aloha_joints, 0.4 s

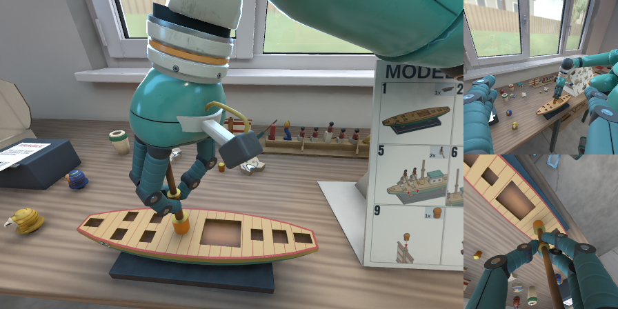R joints 67 39 -58 121 64 -90 -29, 367 -20 127, 12 21 -97, -47 87 13, 0, tips 0 -8 144, 12 9 146, -12 3 145. L joints 7 45 63 123 -51 90 -116, 278 354 433, 50 -86 -11, -86 -51 -1, 126, tips 0 75 145, 12 -74 147, -12 -74 147. Torso joints 477. Base. Head -20 33. Camera 191 -30 290, 79 -29 -54, -34 -94 0
[0.131, 0.780, 1.106, 2.152, -0.894, 1.573, -2.021, 1.00, 0.000, 0.075, 0.145, 0.012, -0.074, 0.147, -0.012, -0.074, 0.147, 1.161, 0.674, -1.015, 2.116, 1.118, -1.576, -0.510, 0.00, 0.000, -0.008, 0.144, 0.012, 0.009, 0.146, -0.012, 0.003, 0.145, 0.477, 0.000, 0.000, 0.000, -0.348, 0.577]

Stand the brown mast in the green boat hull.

[0.132, 0.782, 1.107, 2.152, -0.893, 1.572, -2.020, 1.00, 0.000, 0.075, 0.145, 0.012, -0.074, 0.147, -0.012, -0.074, 0.147, 1.130, 0.523, -0.997, 2.130, 0.927, -1.856, 0.391, 0.00, 0.000, -0.002, 0.140, 0.012, 0.001, 0.143, -0.012, -0.002, 0.142, 0.476, 0.000, 0.000, 0.000, -0.348, 0.576]
